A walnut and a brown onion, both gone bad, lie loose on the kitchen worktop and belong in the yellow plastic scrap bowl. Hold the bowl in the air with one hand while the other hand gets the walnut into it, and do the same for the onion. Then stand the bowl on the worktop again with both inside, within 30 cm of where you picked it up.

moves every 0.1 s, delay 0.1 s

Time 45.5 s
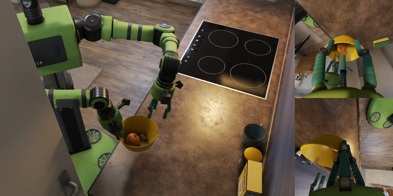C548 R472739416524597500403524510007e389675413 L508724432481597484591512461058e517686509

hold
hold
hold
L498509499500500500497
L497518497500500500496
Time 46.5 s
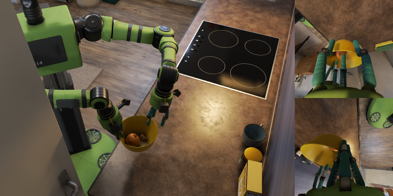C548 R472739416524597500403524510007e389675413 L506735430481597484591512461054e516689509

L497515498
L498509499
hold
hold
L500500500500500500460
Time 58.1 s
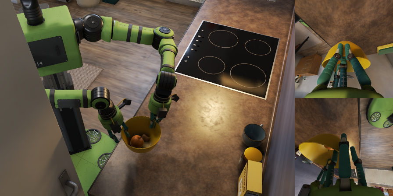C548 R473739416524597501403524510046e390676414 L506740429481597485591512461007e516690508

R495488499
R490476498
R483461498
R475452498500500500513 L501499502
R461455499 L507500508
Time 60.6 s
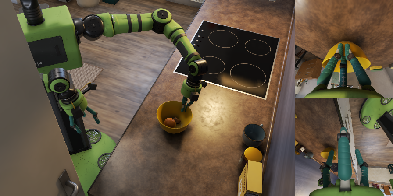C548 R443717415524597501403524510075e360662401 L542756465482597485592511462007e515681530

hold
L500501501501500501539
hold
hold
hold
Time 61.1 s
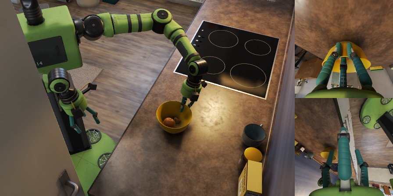C548 R443717415524597501403524510075e360662401 L542757465481597485592512462029e515681529

hold
L501493500
L503484502
L506468504
L508454506500500500517
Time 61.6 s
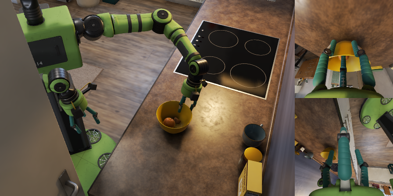C548 R443717415524597501403524510075e360662401 L542755465481597486592512462046e515681530

L507442506
L505437505500500500533
L503437503
L501440501500500500508
L500450501
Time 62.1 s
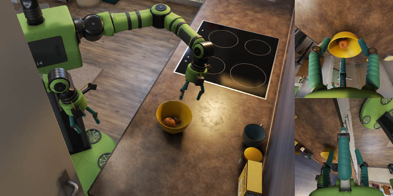C548 R443717415524597501403524510075e360662401 L545733467481597485592512462079e514676532

L500462500
L500476500
hold
hold
hold
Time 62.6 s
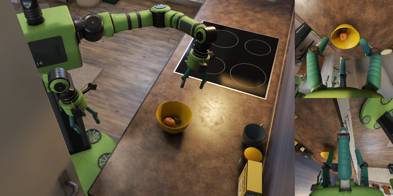C548 R443717415524597501403524510075e360662401 L545717467482597485592512462085e514676531

hold
hold
hold
hold
hold
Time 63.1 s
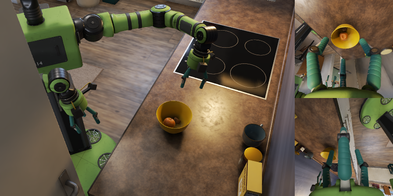C548 R443717415524597501403524510075e360662401 L545717467481597485592512462085e514676531

hold
hold
hold
hold
hold
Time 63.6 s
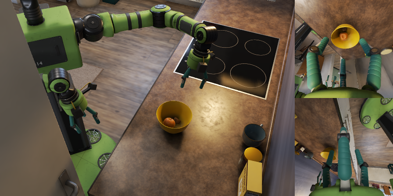C548 R443717415524597501403524510075e360662401 L545717467481597485592512462085e514676531

done
